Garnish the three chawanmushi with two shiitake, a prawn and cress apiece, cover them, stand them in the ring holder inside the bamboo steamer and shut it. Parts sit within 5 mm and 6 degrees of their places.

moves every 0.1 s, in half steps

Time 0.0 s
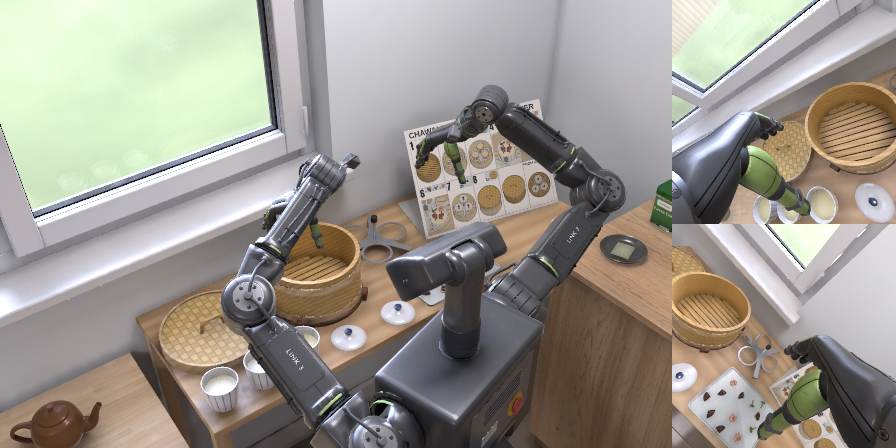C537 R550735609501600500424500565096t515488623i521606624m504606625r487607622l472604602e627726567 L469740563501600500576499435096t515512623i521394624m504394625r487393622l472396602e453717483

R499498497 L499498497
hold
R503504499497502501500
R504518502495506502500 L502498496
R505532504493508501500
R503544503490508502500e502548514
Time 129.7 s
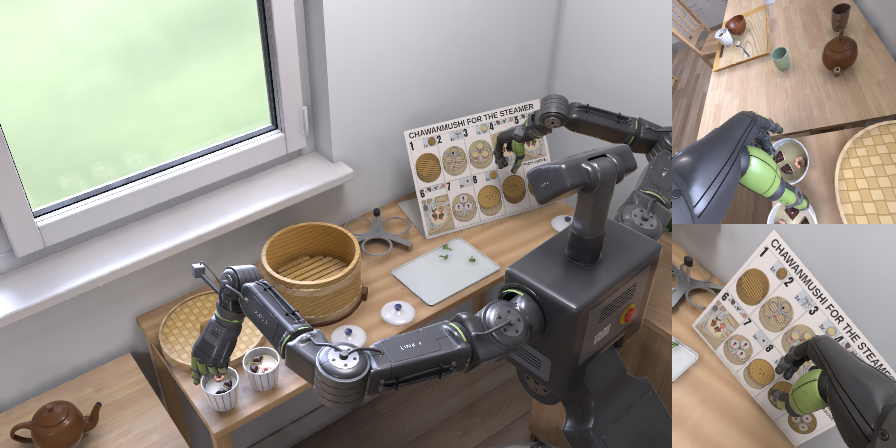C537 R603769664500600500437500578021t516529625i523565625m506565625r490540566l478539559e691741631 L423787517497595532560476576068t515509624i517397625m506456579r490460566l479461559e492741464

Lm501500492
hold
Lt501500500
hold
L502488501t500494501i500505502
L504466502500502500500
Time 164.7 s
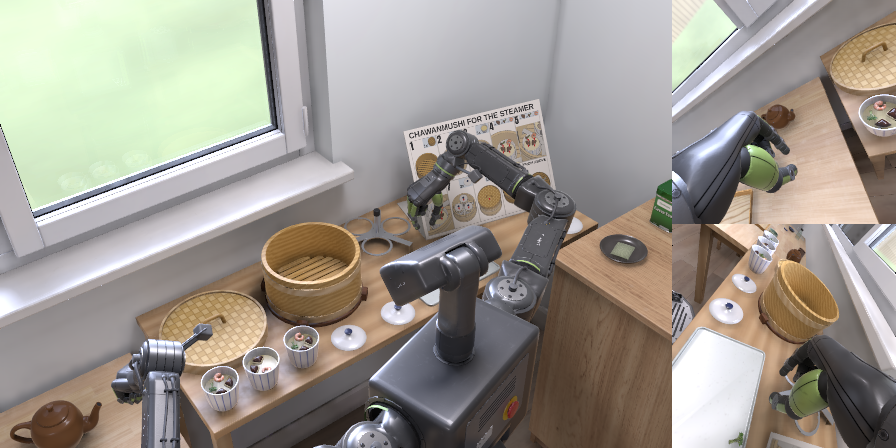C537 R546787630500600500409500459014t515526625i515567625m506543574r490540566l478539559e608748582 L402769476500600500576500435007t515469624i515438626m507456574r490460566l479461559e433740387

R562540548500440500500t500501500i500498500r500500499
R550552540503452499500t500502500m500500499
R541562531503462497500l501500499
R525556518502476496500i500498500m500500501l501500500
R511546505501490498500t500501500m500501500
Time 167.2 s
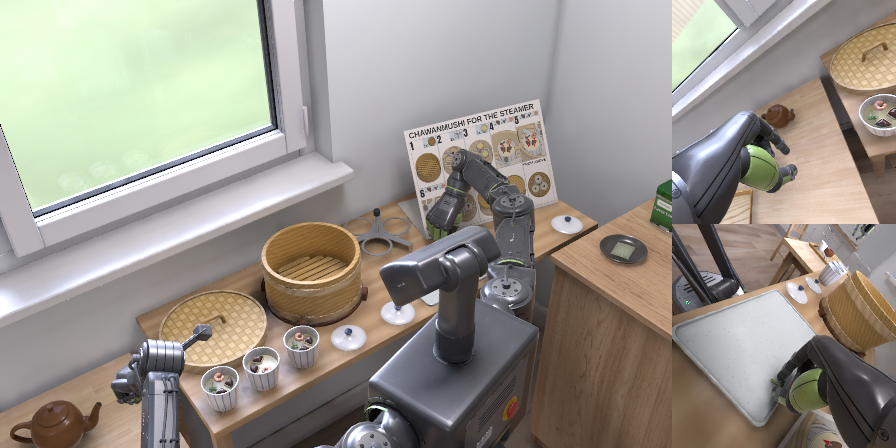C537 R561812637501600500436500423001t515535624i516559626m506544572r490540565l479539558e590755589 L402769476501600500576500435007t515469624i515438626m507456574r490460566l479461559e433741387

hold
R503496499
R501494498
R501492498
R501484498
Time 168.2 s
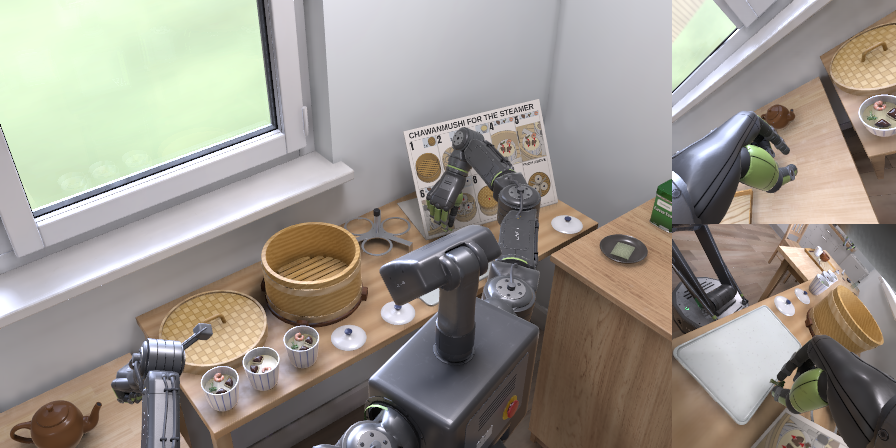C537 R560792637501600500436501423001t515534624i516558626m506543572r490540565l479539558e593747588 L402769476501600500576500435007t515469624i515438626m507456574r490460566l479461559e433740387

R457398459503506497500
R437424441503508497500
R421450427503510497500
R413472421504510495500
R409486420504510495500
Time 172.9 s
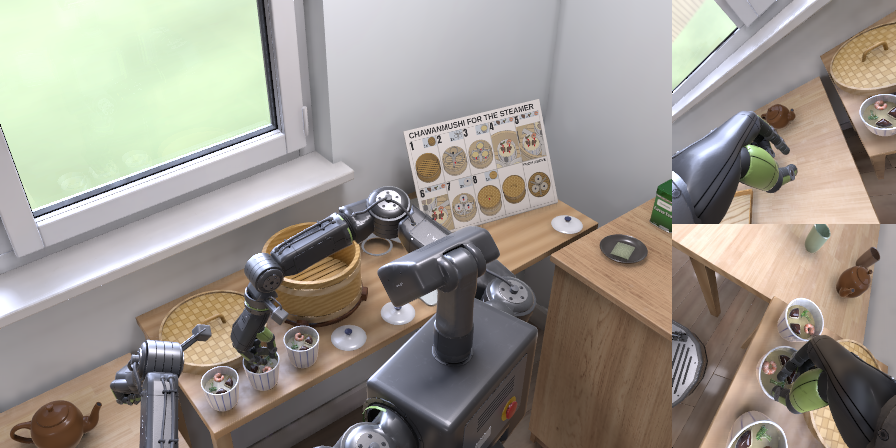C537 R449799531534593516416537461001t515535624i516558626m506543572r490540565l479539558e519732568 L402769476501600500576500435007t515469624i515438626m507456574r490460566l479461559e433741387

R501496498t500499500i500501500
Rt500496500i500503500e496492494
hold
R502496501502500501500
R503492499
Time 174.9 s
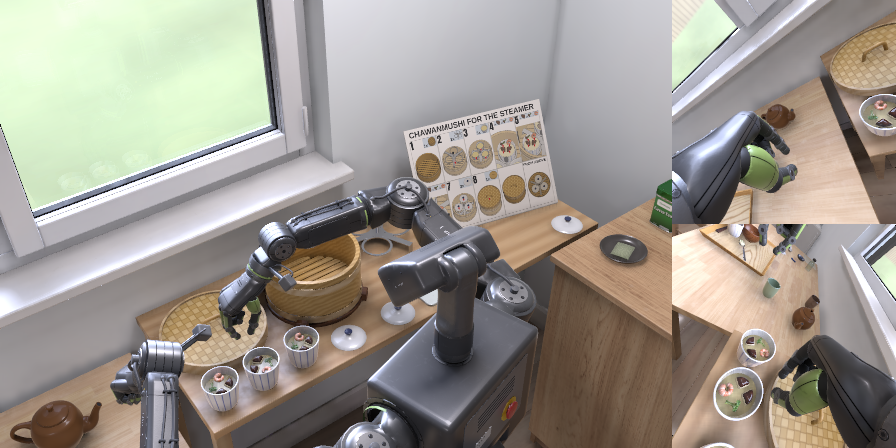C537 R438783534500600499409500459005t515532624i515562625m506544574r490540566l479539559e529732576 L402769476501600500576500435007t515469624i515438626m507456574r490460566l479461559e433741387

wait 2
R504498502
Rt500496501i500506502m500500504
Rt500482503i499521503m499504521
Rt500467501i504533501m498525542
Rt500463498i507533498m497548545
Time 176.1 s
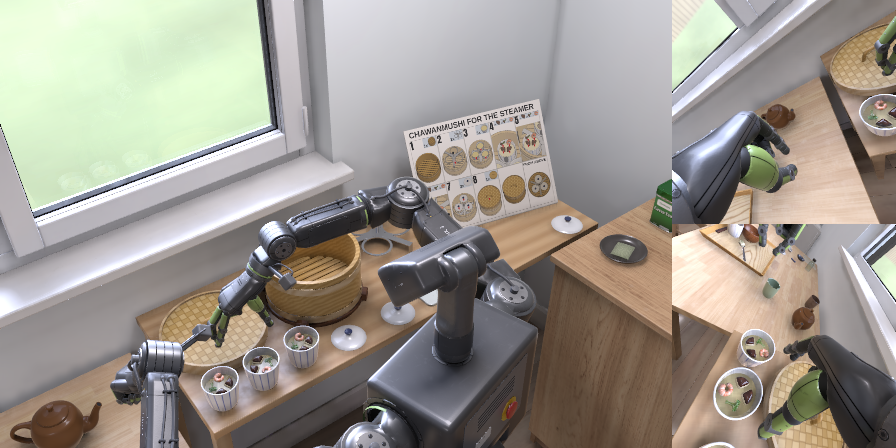C537 R438783534500600499409500459096t515488623i523606624m506605626r490540566l479539559e529732576 L402769476501600500576500435007t515469624i515438626m507456574r490460566l479461559e433741387

R504474502
R513450506500502500500m500499500
R537432521500508500500
R563428535502516501500t500508502i500494501m500495500e565456521
R587454550500522500500t500514502i500487501m500489500e589466531
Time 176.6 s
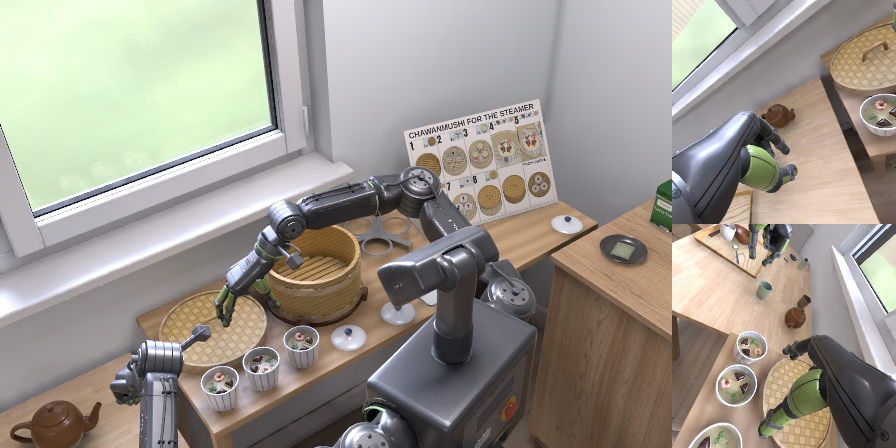C537 R445769539500600500406500465096t515491624i524603625m506603626r490540566l479539559e537725579 L402769476501600500576500435007t515469624i515438626m507456574r490460566l479461559e433741387

R601486559500524500500t500512501i500488500m500489500e603484535
R604502562500526500500i500491500m500489500e611496532
R604508560501528498500i500490500m500488500e609504525
R604508560501528498500i500489500m500488500e613512518
R604508560501526498500t500487498i500490500m500488500e613522512
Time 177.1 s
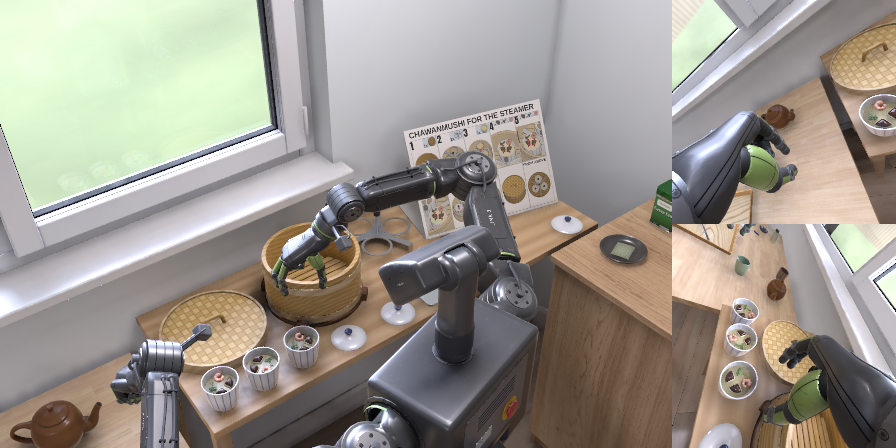C537 R473769555499600500401499489065t515504625i524583626m506584626r490540566l479539559e568724587 L402769476501600500576500435007t515469624i515438626m507456574r490460566l479461559e433741387

R606508561499526497500i500489500m500488500e615528503
R605508563499528497500t500501500i500501500m500501500e614532494
R604508562501528498500t500508500e611538487
R606508561501526498500t500508500i500495500m500495500
R606508561501526498500t500508499i500494499m500494499
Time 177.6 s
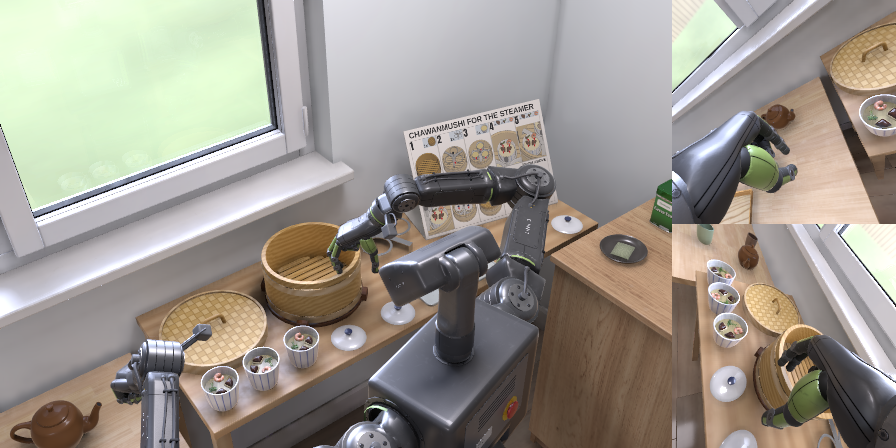C537 R502772572500600499401500515062t515502625i524579626m506579626r490540566l479539559e600735584 L402769476501600500576500435007t515469624i515438626m507456574r490460566l479461559e433741387

R604508562501526498500t500509499i500494499
R604508562501528498500t500510500i500497500m500496500
R604508562501528498500t500512500
R604508560501526498500t500512500i500498500
R604508562501526498500t500501500i500498500
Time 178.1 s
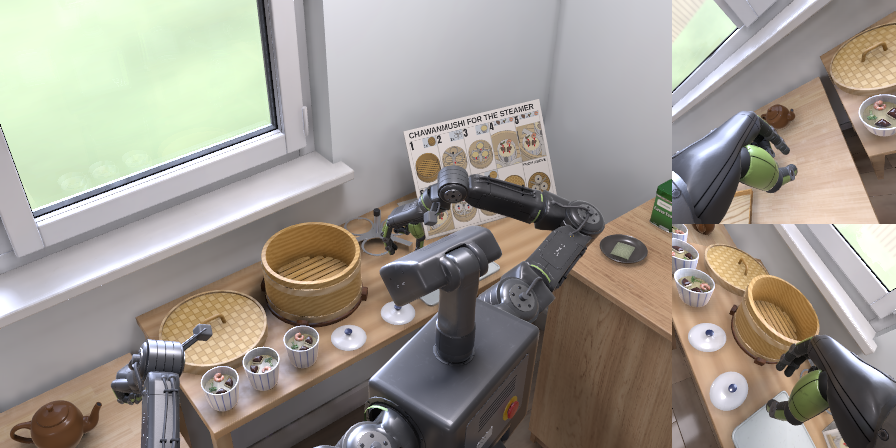C537 R530774589499600500408499540038t515517625i524571626m506570626r490540566l479539559e624753572 L402769476501600500576500435007t515469624i515438626m507456574r490460566l479461559e433741387

R604508562501528498500t500499500e545558450
R605508563501528498500t500501500
R604508562501526498500
R604508562499526497500r500500499l500500499
R602506561501528498500t500502500r500501500l501500500e518530464
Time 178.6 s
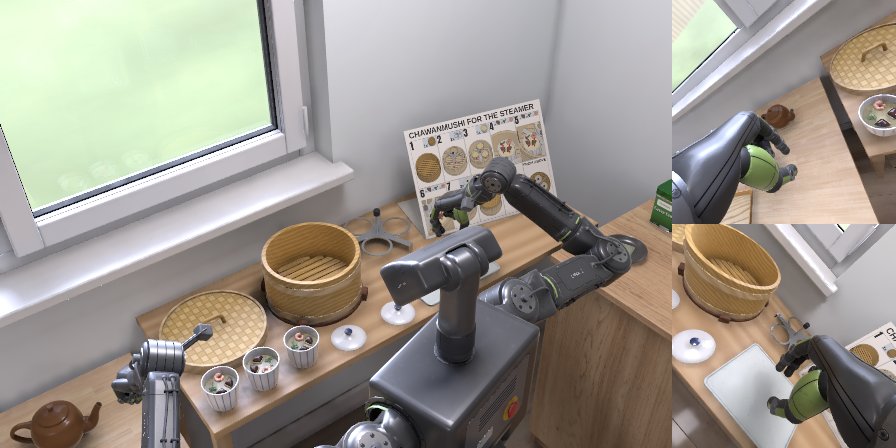C537 R559777606499600500422500563035t515519625i524570626m506570626r490540566l479539559e634766558 L402769476500600500576500435007t515469624i515438626m507456574r490460566l479461559e433741387

R602508561501528498500t500504500i500501500r500500501e513526471
R602508561501528498500r500500501l500500501e512518474
R602508561501526498500e509512480
R602506561501526498500e507508485
R603506559501528498500e506500492
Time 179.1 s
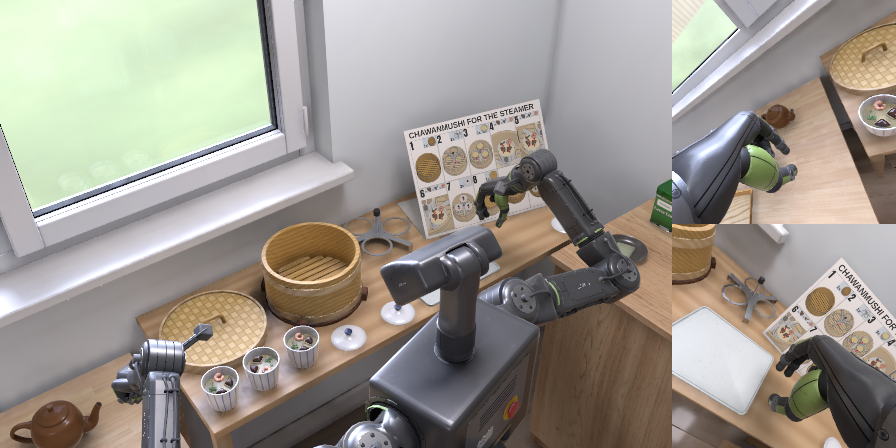C537 R588779623500600499441500581032t515523625i524570626m506570626r490540566l478539560e637771551 L402769476500600500576500435007t515469624i515438626m507456574r490460566l479461559e433740387

R600506560501528498500e503496497
R600506560501528498500e498496504
R599506562503528499500e495492511
R599506562503526499500e495486515
R599506562501526498500e490482522
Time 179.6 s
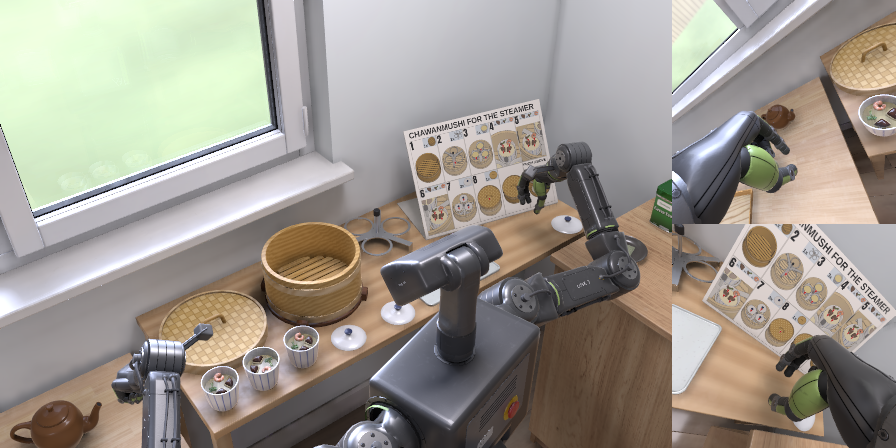C537 R616782639499600499464500593032t515523625i524570626m506570626r490540566l478539560e637769553 L402769476500600500576500435007t515469624i515438626m507456574r490460566l479461559e433741387

R601508563501528498500
R599512562503528499500
R594522560503526499500
R576548550502522496500
R558572537502518496500
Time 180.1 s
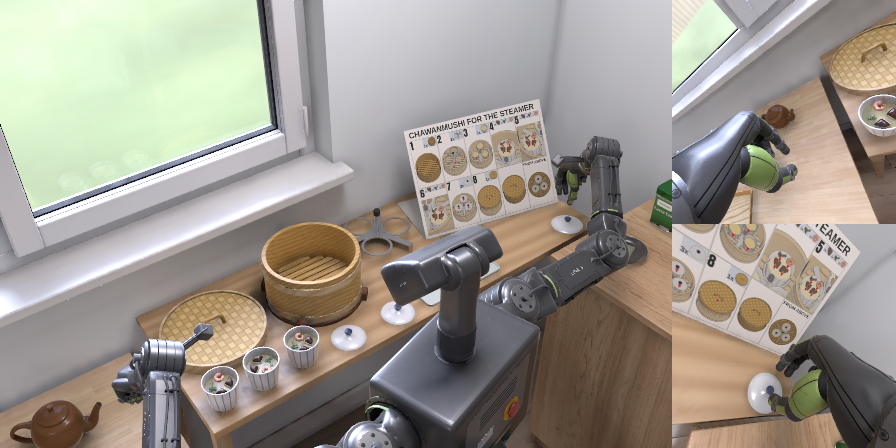C537 R643790655499600499487501599032t515523625i524571626m506570626r490540566l478539560e632761562 L402768476500600500576500435007t515469624i515438626m507456574r490460566l479461559e433741387

R534572522
R513554510503504497500
R500528504
hold
R497496501500500500500
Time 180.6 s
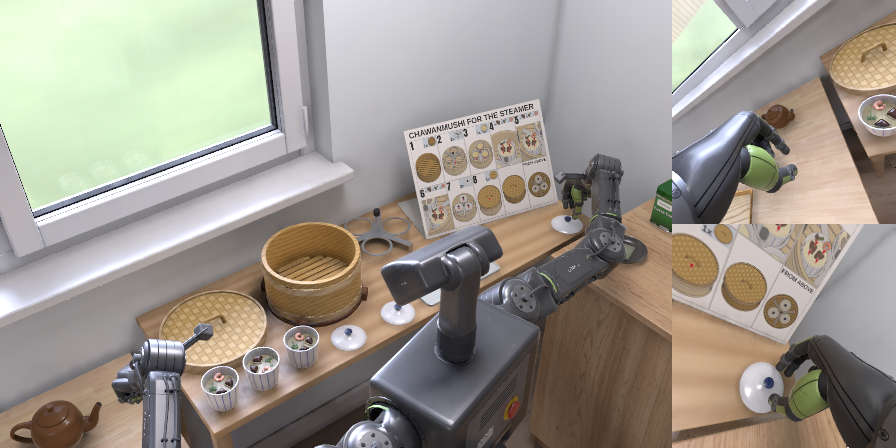C537 R648802658500600500492500600032t515523625i524571626m506570626r490540566l478539560e631762562 L402769476500600500576500435007t515469624i515438626m507456574r490460566l479461559e433741387

R498496499
hold
R498500499
R492512503500502500500
R489526506
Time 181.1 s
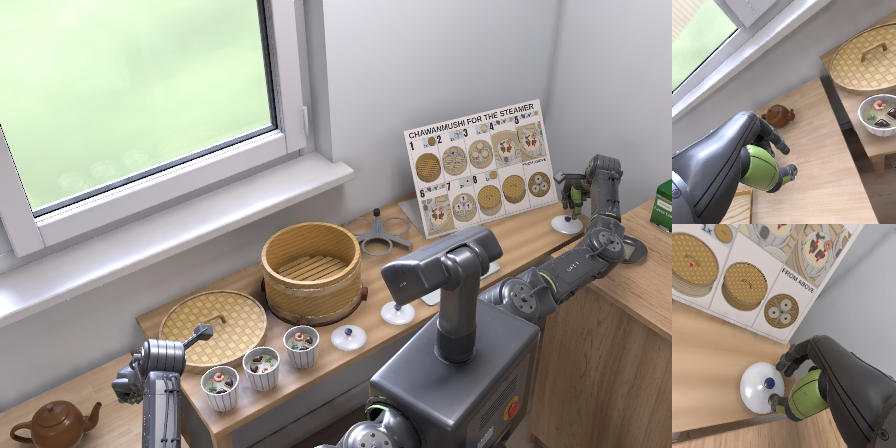C537 R647803658500600500493500600032t515523625i524571626m506570626r490540566l478539560e631762563 L402769476500600500576500435007t515469624i515438626m507456574r490460566l479461559e433741387

R489530504
R495526502t500505500i500494500m500494500e496516500
R498514499e496514498
R498502499t500505500i500494500m500494500e499502497
Rt500505500i500494500m500494500
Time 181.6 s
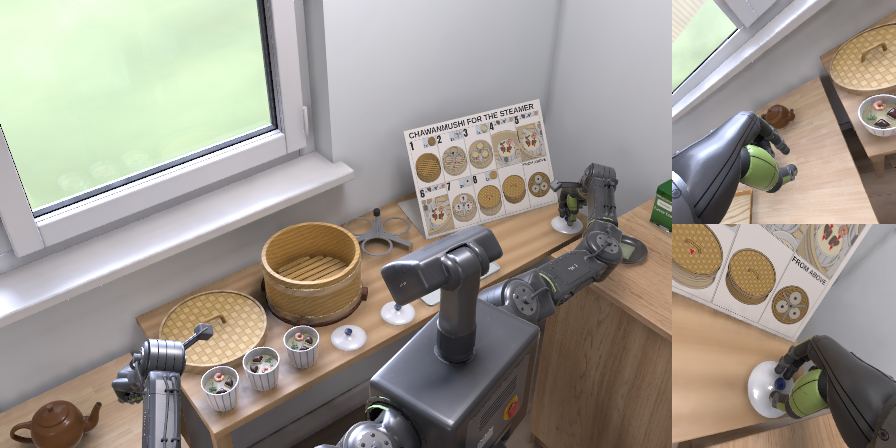C537 R646810659500600500493500600022t515528625i524565626m506564626r490540566l478539560e631764563 L402768476500600500576500435007t515469624i515438626m507456574r490460566l479461559e433741387

Rt500505500i500494500m500494500
Rt500505500i500494500m500494500
Rt500505500i500493500m500494500
Rt500500499i500493500m500499500
Rt500503499i499498499m500498499
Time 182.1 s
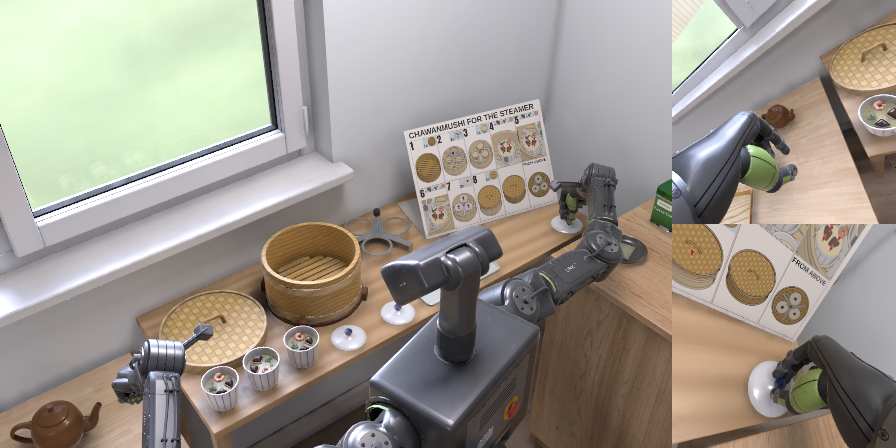C537 R646809659500600500493500600011t515531625i525557627m506558627r490540566l478539560e631764563 L402769476500600500576500435007t515469624i515438626m507456574r490460566l479461559e433741387

Rt500508498i499497498m500496498r500500499l501500499
Rt501512497m500495498r500500497l501500497
Ri499496499
R498494499r500500497
R496472498i499495498r500500497l500500498
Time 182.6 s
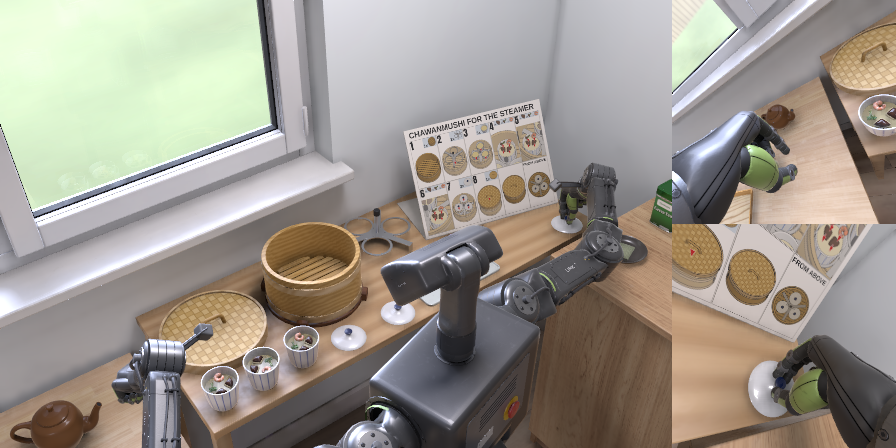C537 R646809659500600500493500600010t515533624i524557626m506558626r490540563l479539557e631764563 L402769476500600500576500435007t515469624i515438626m507456574r490460566l479461559e433741387

R488448492r500500497l500500498
R461436476500496500500
R434438457500492500500m499494497r500500497l501501498
R414454442500488500500t501511497i498495498l501501498e527532451
R401472433500486500500t501512497i498494498m500493497r500501497l500501498
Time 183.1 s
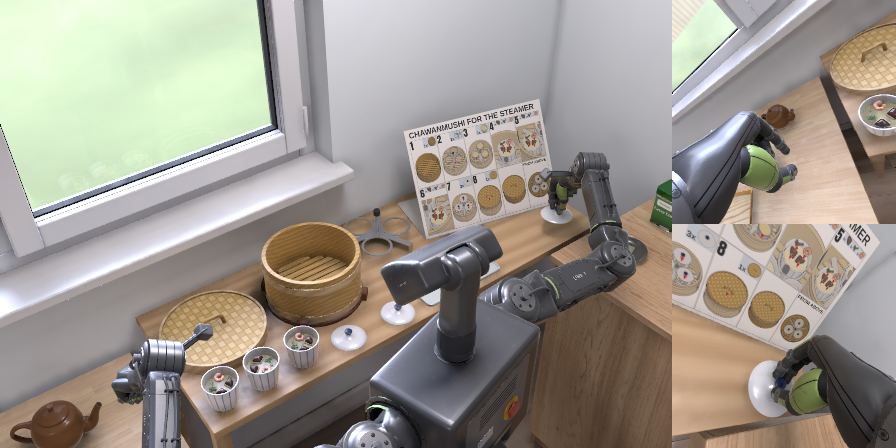C537 R633795651500600501487499599009t515533624i524557625m506557626r491540559l479540554e636767555 L402769476500600500576500435007t515469624i515438626m507456574r490460566l479461559e433741387

R397480432500486500500l500500498
R396482433497486501500l500501498
R396482433497488501500m499493497r499501499e508516477
R394482433497486501500e505512485
R394482433497486501500e502508490
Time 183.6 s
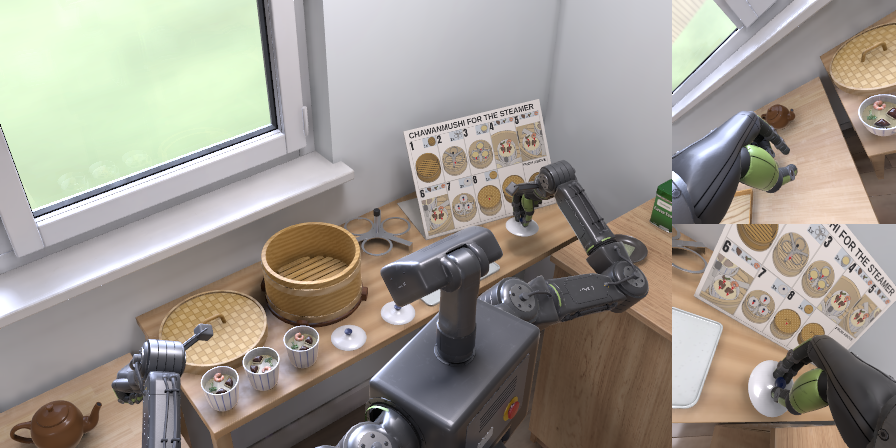C537 R605790632501600501475499597009t515533625i524557626m506557626r490541557l479541551e640772546 L402769476500600500576500435007t515469624i515438626m507456574r490460566l479461559e433741387

R393482432497486501500r500501499l500501499e502502496
R394484433497486501500e497500507
R394484433497486501500e495494515
R394482433499486502500e492486523
R394482433497486501500e487482534
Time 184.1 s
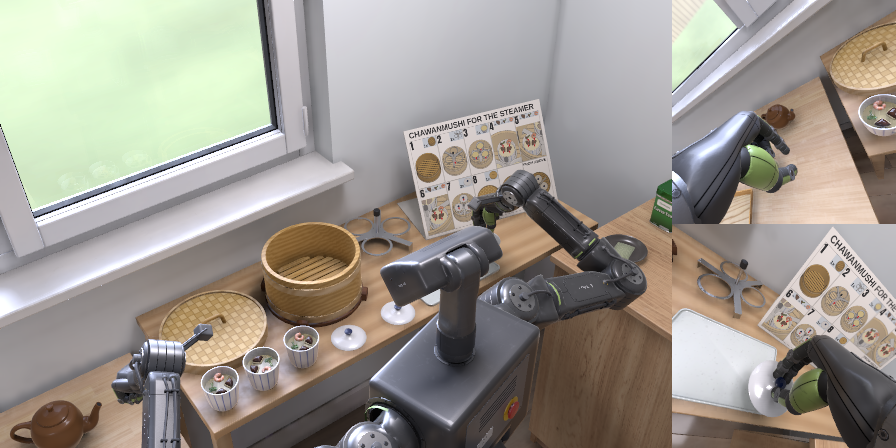C537 R577786614501600501463499593009t515533625i524557626m506557626r490542556l478542551e639771548 L402769476500600500576500435007t515469624i515438626m507456574r490460566l479461559e433741387

R394482433497486501500e483474543
R396482433497486501500e477466551
R396482433498486499500e468460562
R396482433500486500500
R398482434499486502500
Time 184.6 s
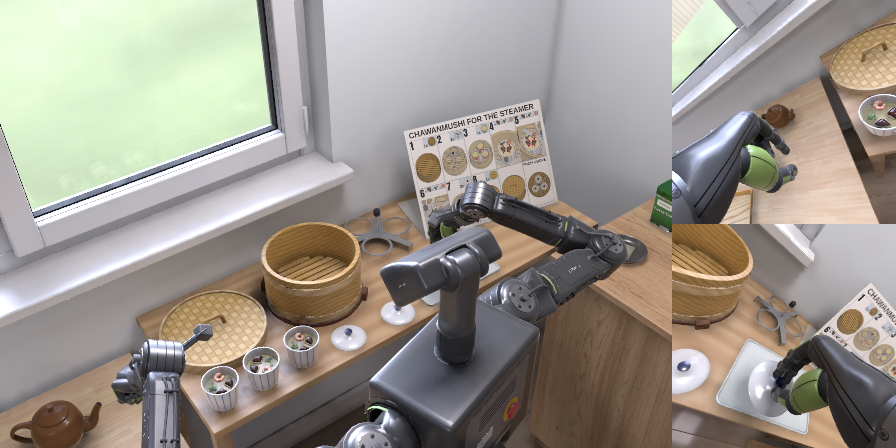C537 R548781595501600501452499587009t515533625i524557626m506557626r490542556l478542551e631760563 L402769476500600500576500435007t515469624i515438626m507456574r490460566l479461559e433741387

R398482434499486502500
R398482434499488502500
R396482433498488499500
R399482432498486499500e391418556
R399480432499486502500e387416541
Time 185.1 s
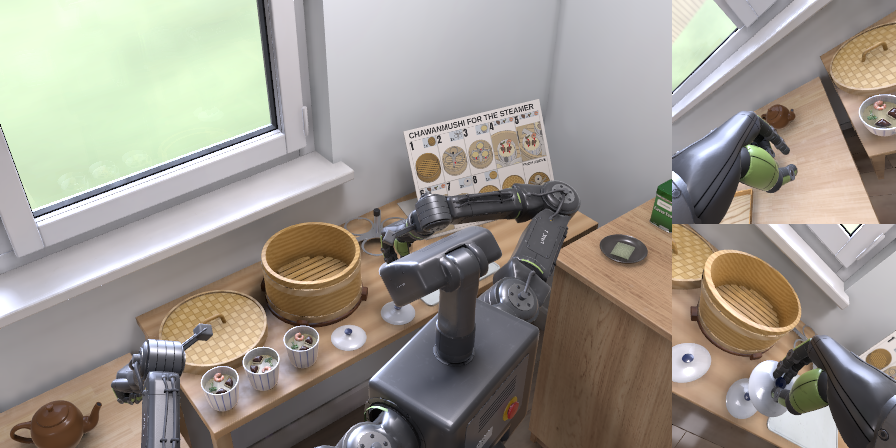C537 R520777577501600500441500581009t515533625i524557626m506557626r490542556l478542551e606740582 L402769476500600500576500435007t515469624i515438626m507456574r490460566l479461559e433741387

R399480432499486502500e379424529
R399480432499486502500e374436518
R401482433499488502500e375442505
R401482433499486502500e376448492
R399484432499486502500
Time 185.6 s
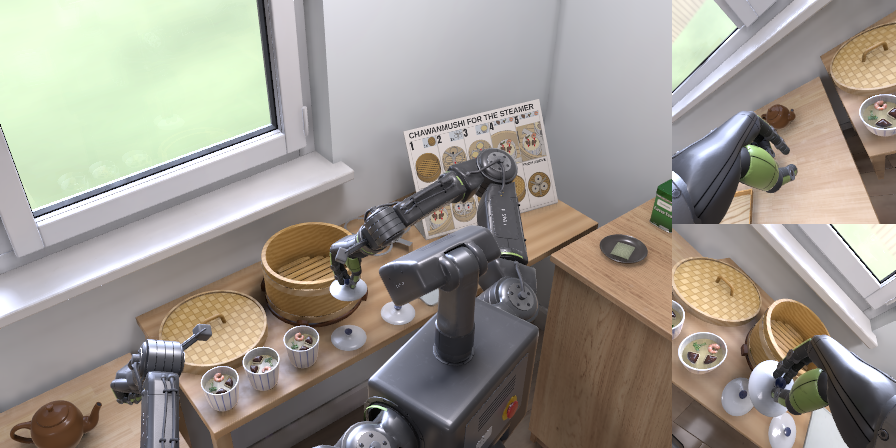C537 R492772559500600500431500573009t515533625i524557626m506557626r490542556l478542551e572721586 L402769476500600500576500435007t515469624i515438626m507456574r490460566l479461559e433740387

R402494434500488500500
R416528443500488500500
R433558454499490502500
R463566475e444526492
R489558491501498503500e474522499
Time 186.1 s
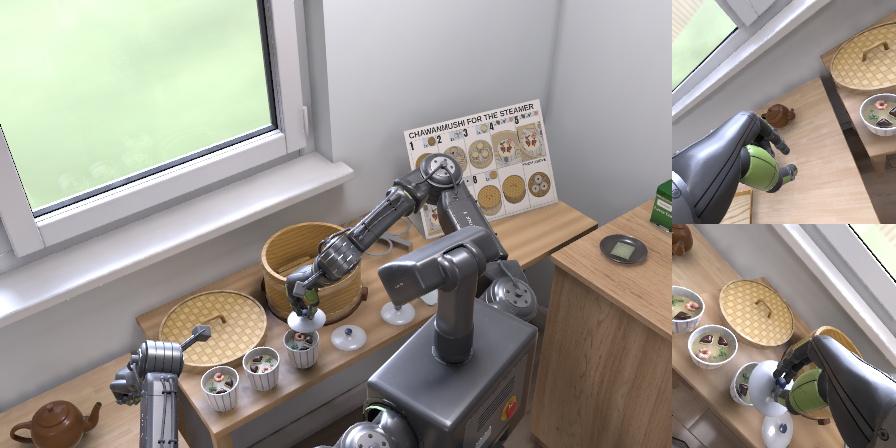C537 R471781545501600500425501566009t515533625i524557626m506557626r490542556l478542551e545722581 L402769476501600500576500435007t515469624i515438626m507456574r490460566l479461559e433740387

R502532501e492514503
R504508502
hold
hold
R495508498
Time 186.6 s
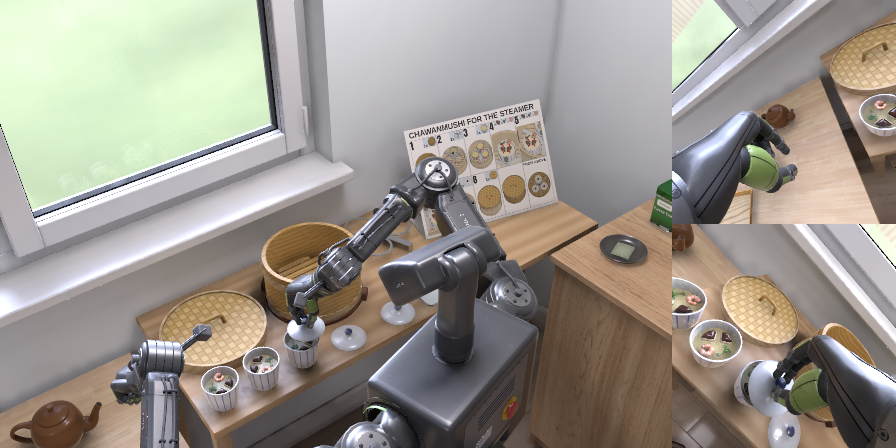C537 R471786544500600501425500566009t515533625i524557626m506557626r490542556l478542551e544723581 L402769476501600500576500435007t515469624i515438626m507456574r490460566l479461559e433741387

R486516496
R488520497
R493518497
R498516499
R502514501
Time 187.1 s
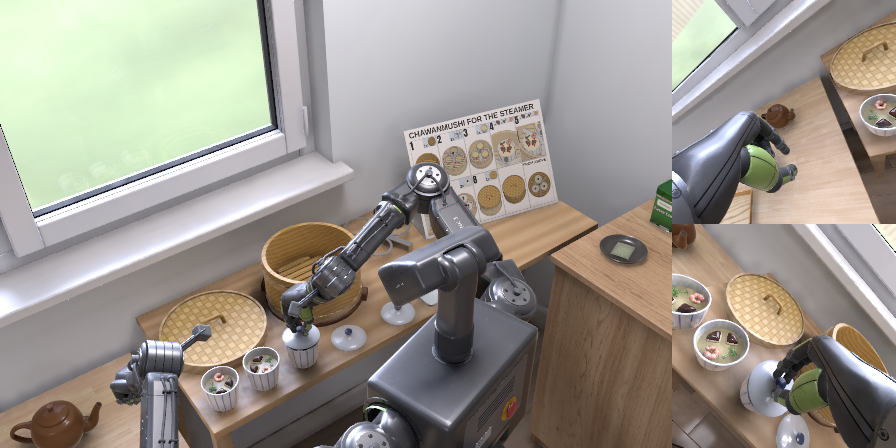C537 R467791544500600501425500566009t515533625i524557626m506557626r490542556l478542551e540726580 L402769476501600500576500435007t515469624i515438626m507456574r490460566l479461559e433741387

R503508499
R503502499t500510497i499496499m500495498r500501500
Rt500503499i500499499m500498499
Rt500499500i500501500m500501500r500499500
Rt500497500i500503500m500503500r500499500
Rt500495500i500505500m500505500
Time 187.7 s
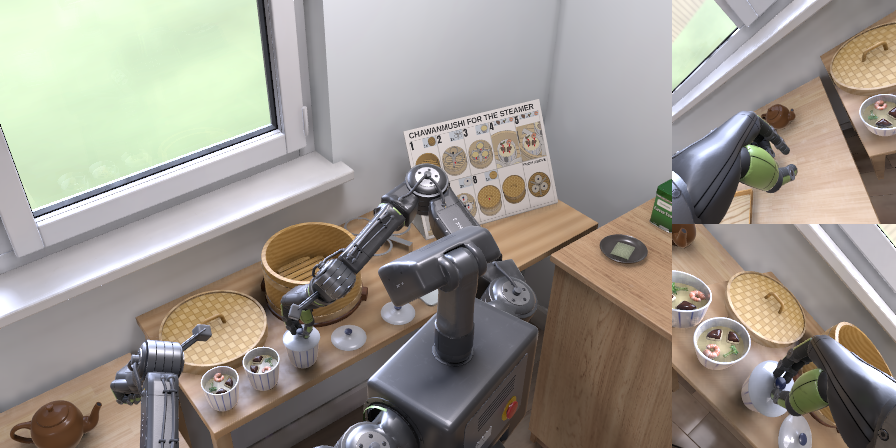C537 R467792544500600501425500566014t515530625i524559626m506560626r490542556l478542550e539727581 L402769476501600500576500435007t515469624i515438626m507456574r490460566l479461559e433741387

Rt500489499i500513499m500513499r500499504l500498504
Rt500493500i500510500m500511500l500499503
Rt500497500m500506500r500499507l501498506
Rl500499502
Rr500499503l501498503
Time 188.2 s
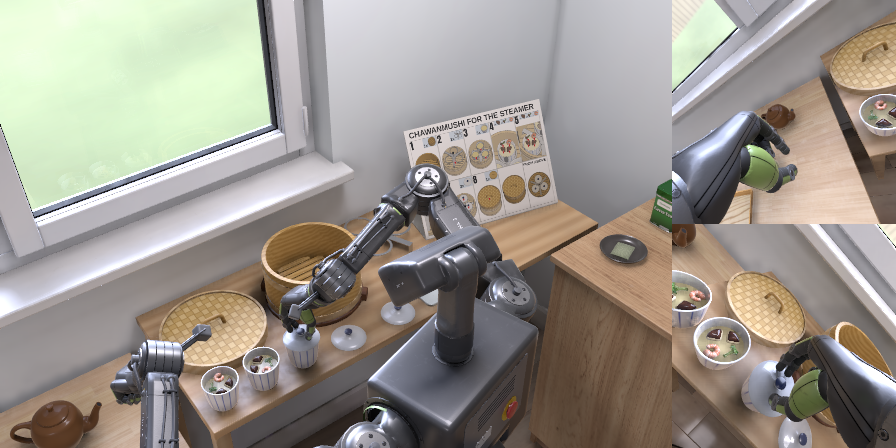C537 R467792544500600501425500566032t515523625i524570626m506570626r490540563l478540556e539727581 L402769476501600500576500435007t515469624i515438626m507456574r490460566l479461559e433741387

R502494501r500500502l500499503
R504474502r500500502
R509454504500494500500
R533454519499470502500r500500502l500500501e572486521
R560466538499446502500e626508541
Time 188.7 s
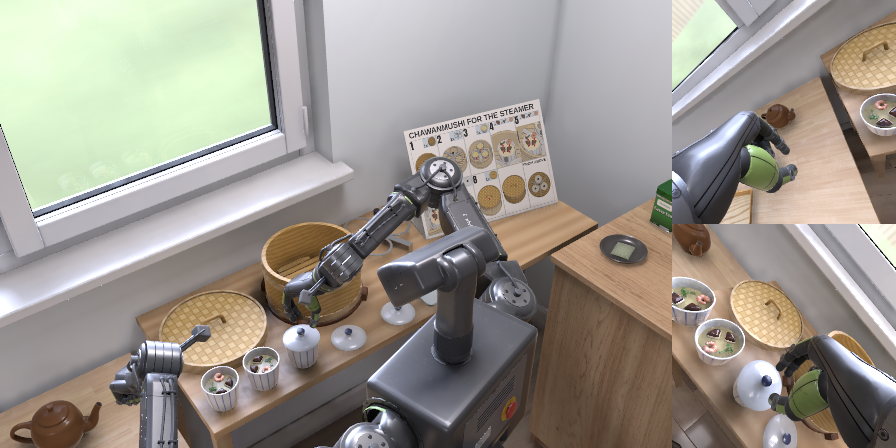C537 R472785546500600501415500553031t515524625i524570626m506570626r490540566l478539559e547724583 L402769476501600500576500435007t515469624i515438626m507456574r490460566l479461559e433741387

R576482550500434500500e648530541
R578496551498430499500e648544527
R575500547498432499500e636546511
R572500544500434500500
R568500544502436501500
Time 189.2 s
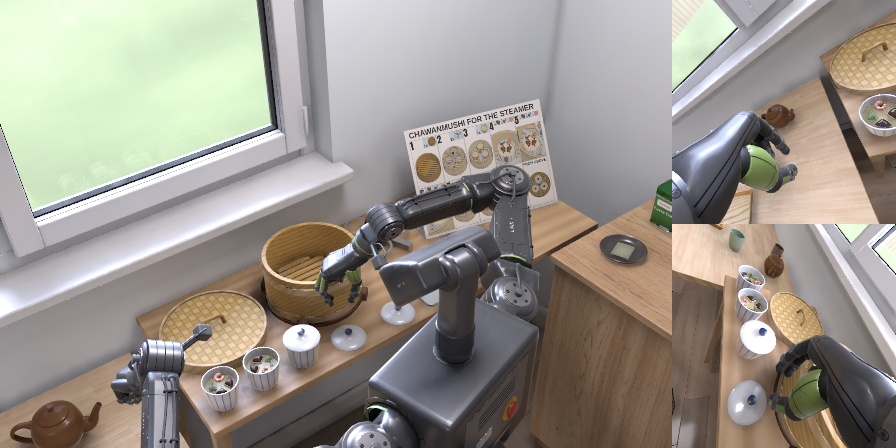C537 R492784559500600500400500493031t515524625i524570626m506570626r490540566l478539559e585735588 L402769476501600500576500435007t515469624i515438626m507456574r490460566l479461559e433741387

R566500543500436500500
R570500545500434500500
R573500546500430500500
R575504547500428500500
R577512548500428500500m500501500
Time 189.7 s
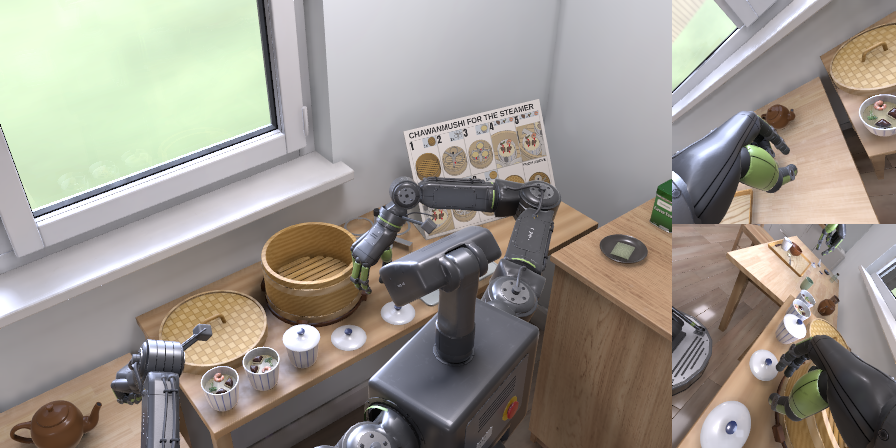C537 R512785572499600500424499435031t515524625i524570626m506570626r490540566l478539559e601744585 L402769476501600500576500435007t515469624i515438626m507456574r490460566l479461559e433741387

R572532545500432500500e511508496
R563562540501440498500
R546574529502456496500
R524568515501476498500
R509546504
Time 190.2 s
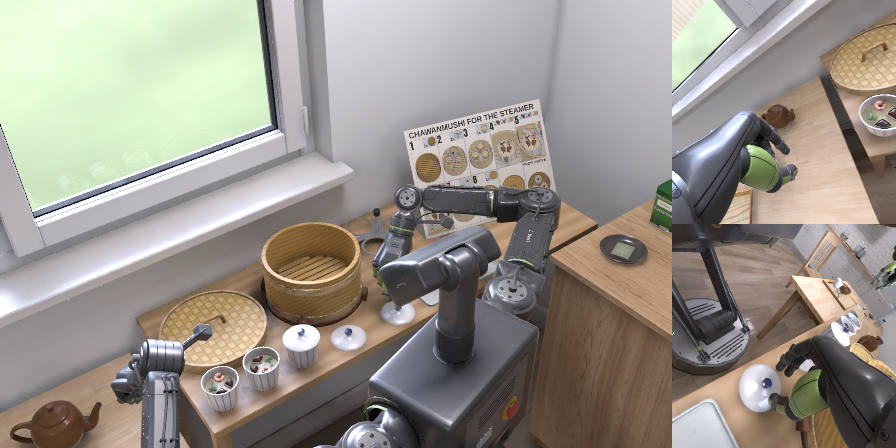C537 R524801580500600499456499410032t515524625i524570626m506571626r490540566l478539559e603748585 L402769476501600500576500435007t515469624i515438626m507456574r490460566l479461559e433741387

R503518499
R501502498
hold
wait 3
R499498497
hold
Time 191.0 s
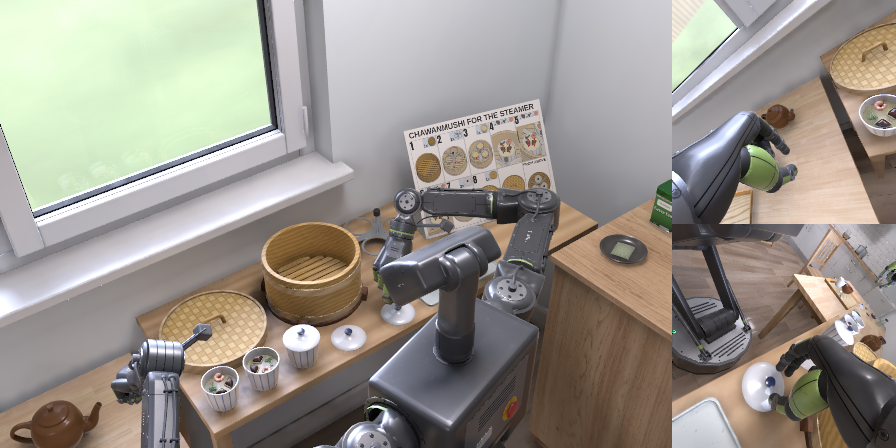C537 R524802580500600500456499410032t515524625i524570626m506571626r490540566l478539559e603749585 L402769476501600500576500435007t515469624i515438626m507456574r490460566l479461559e433741387

hold
hold
R501514494501498498500
R501530487
R502534490
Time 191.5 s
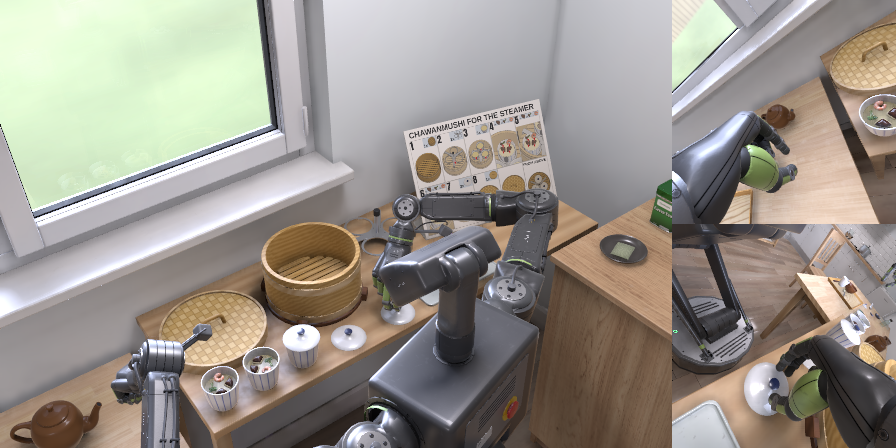C537 R524806578501600500457500410032t515524625i524570626m506571626r490540566l478539559e602749585 L402769476501600500576500435007t515469624i515438626m507456574r490460566l479461559e433741387

R502528496t500506500i500494500m500494500
R503516499
Ri500494500m500494500
R501498498t500505500i500494500m500494500
Rt500504500i500494500m500494500
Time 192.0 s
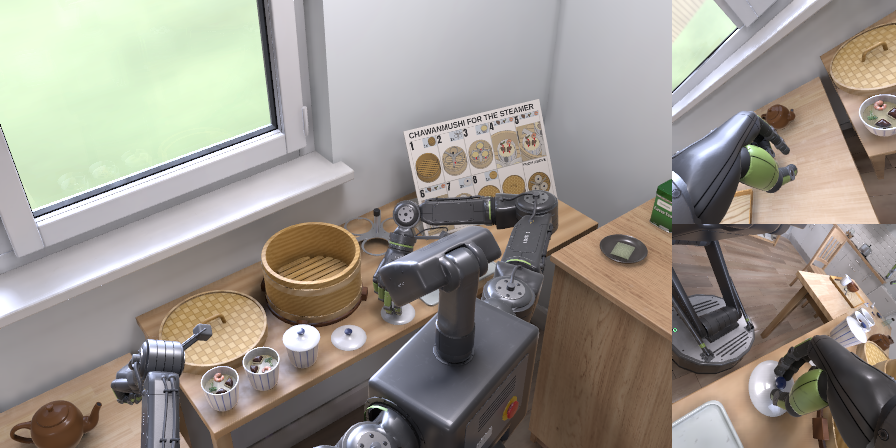C537 R524810578501600500457500410016t515531625i524562626m506562626r490540566l478539559e602750585 L402769476501600500576500435007t515469624i515438626m507456574r490460566l479461559e433741387

Rt500505500i500494500m500494500
Rt500505500i500494500m500494500
Rt500502499i499498499m500498499
Rt500507498i499497499m500497498r500500499
Rt501512496i499496498m500495497r500500497l501500497
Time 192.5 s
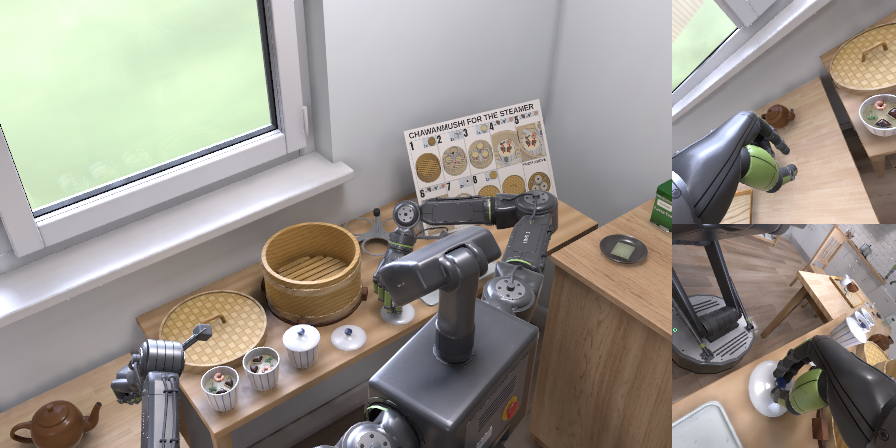C537 R524810578501600500457500410011t515532625i524558626m506559626r490540566l478539559e602750585 L402769476501600500576500435007t515469624i515438626m507456574r490460566l479461559e433741387

R500494500t501513496i499495498
R500474500t501513496i499493498m500493497r500500497
R501448498r500500497l501501497
R501420498
R501398498t501510497i498495498m500494497r500500497e501474498
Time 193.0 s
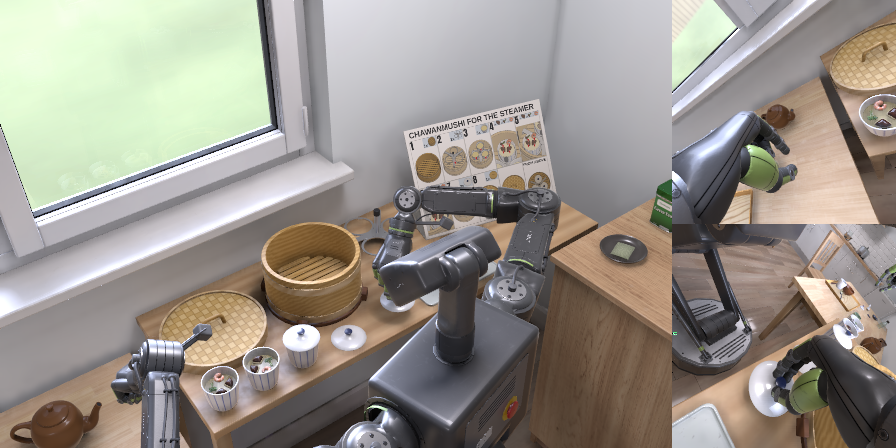C537 R524796578500600500457500410010t515534624i524558626m506559626r491540561l480540554e603749585 L402769476501600500576500435007t515469624i515438626m507456574r490460566l479461559e433741387

R497386497t501508498m500495498r500500497l500500498
R489386491500502500500t501510497m500494497l500500498
R469398477500508500500t501511496r499501497
R446414465500512500500t501513496i499494498m499493497l500501499
R423448452500518500500t501511497i499495498m499494498l500501499e441464513
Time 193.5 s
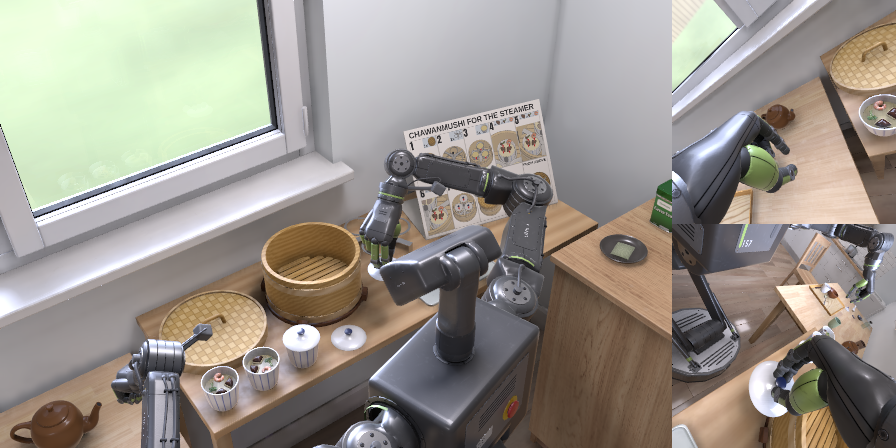C537 R515769572500600500450500413010t515533624i524558625m506559625r490541557l479540552e596741587 L402769476500600500576500435007t515469624i515438626m507456574r490460566l479461559e433740387

R407480443500522500500t501509498i500496499m499495498r500501499e438466511
R403502439500522500500t501510498i499495499l500501499e430472510
R403514439500522500500t501511497m500494498r500502499
R404518441500522500500t501512496i499494498m500493497
R404518441499524502500
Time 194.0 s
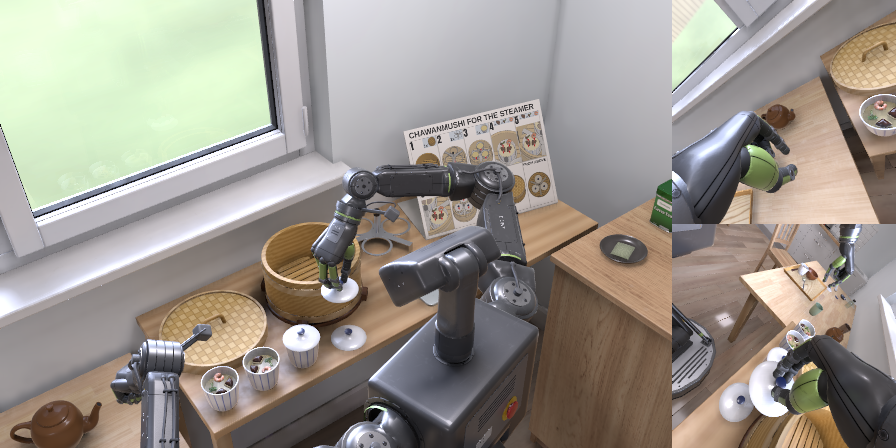C537 R488771556502600500433502426010t515534624i524558626m506559626r490543556l478542551e576733589 L402769476501600500576500435007t515469624i515438626m507456574r490460566l479461559e433741387

R404518439499524502500e417476493
R403518439499524502500e412472487
R402518440501524503500e409472479
R404520441501522503500e409476472
R404518439501522503500e405478464
